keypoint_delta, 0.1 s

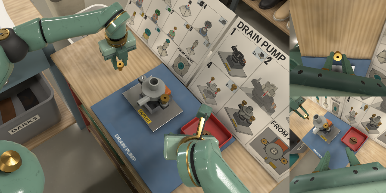R 108 633 242, 1 84 55, 100 0 -3, 50. L -75 753 561, 1 100 -1, 89 -1 45, 25. Base. Camera 831, 1 87 50, 100 -2 0

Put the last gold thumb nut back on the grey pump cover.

R500500500 L511475489476500493526499507 B500500500
